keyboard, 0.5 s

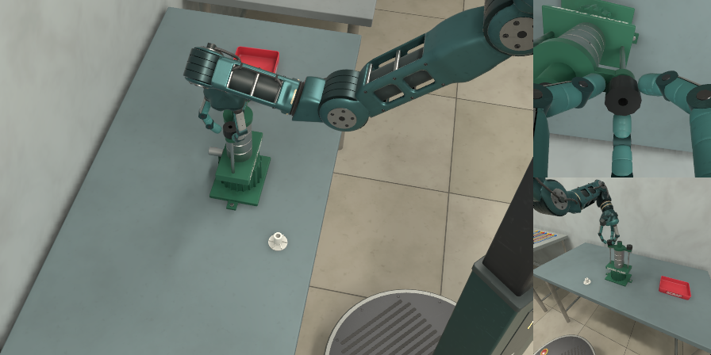R -78 1107 985, 0 100 0, -51 0 -86, 36, tips 0 -26 152, 22 13 152, -23 13 152. Base. Camera 1363, 0 79 61, 100 0 0

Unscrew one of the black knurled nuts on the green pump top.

> q41 x25 thumb 0 26 -16 index -32 -18 -28 middle 33 -18 -26
